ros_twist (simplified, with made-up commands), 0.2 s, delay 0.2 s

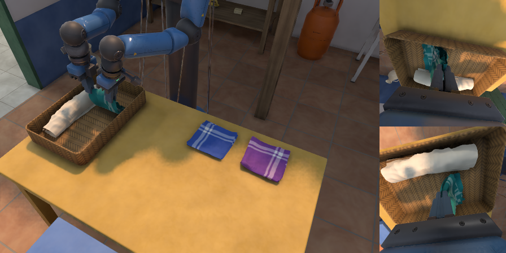R 470 -67 132, 0 0 -100, -100 -1 0, 3. L 469 33 132, 0 -24 -97, 100 1 0, 8. Base. Camera 1028 649 810, -61 -32 -72, -48 88 2

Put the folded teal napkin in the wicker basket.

right_twist: {linear: {x: 0.115, y: 0.000, z: 0.014}, angular: {x: 0.00, y: 0.00, z: 0.00}}
right_gripper: {position: 0.000}
left_twist: {linear: {x: 0.115, y: 0.001, z: 0.009}, angular: {x: 0.00, y: 0.00, z: 0.00}}
left_gripper: {position: 0.004}
cmd_vel: {linear: {x: 0.000, y: 0.000}, angular: {z: 0.00}}
